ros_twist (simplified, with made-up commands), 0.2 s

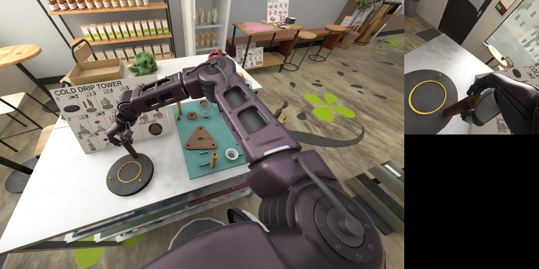R 529 93 959, 0 -1 -100, 43 90 -1, 29, tips 12 18 104, 20 60 105, 5 60 105, -8 33 51, -18 34 46. Base. Head -28 52. Camera 118 -36 1394, 55 -29 -78, -46 -89 0

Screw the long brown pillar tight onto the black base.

twist: {linear: {x: 0.002, y: -0.004, z: -0.002}, angular: {x: 0.00, y: 0.00, z: 1.47}}
gripper: {position: 0.031}
thumb: {thumb_x: 0.000, thumb_y: 0.000, thumb_z: 0.000}
index: {index_x: 0.000, index_y: 0.000, index_z: 0.000}
middle: {middle_x: 0.000, middle_y: 0.000, middle_z: 0.000}
ring: {ring_x: 0.000, ring_y: -0.003, ring_z: 0.006}
little: {little_x: 0.000, little_y: 0.000, little_z: 0.000}
cmd_vel: {linear: {x: 0.000, y: 0.000}, angular: {z: 0.00}}
head: {pan: 0.00, tilt: 0.00}
